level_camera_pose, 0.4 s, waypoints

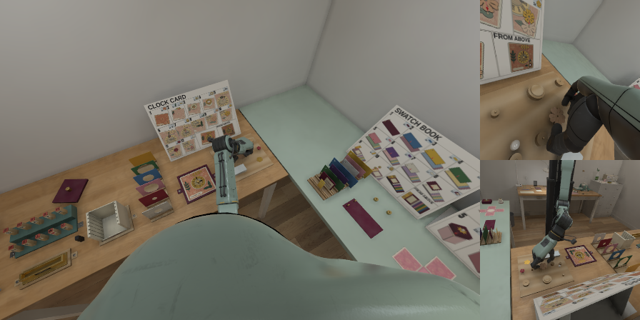R 6 807 572, 2 100 3, 67 -4 74, 29, tips 22 23 129, 22 90 130, 8 53 89, -13 48 80. Base. Camera 832, 0 83 56, 100 0 0
R502702393502600503567496574029t500500500i500500500m500500500r500500500 B500500500

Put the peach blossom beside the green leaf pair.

R502704393502600503567496574029i500499500m500500499 B501500500
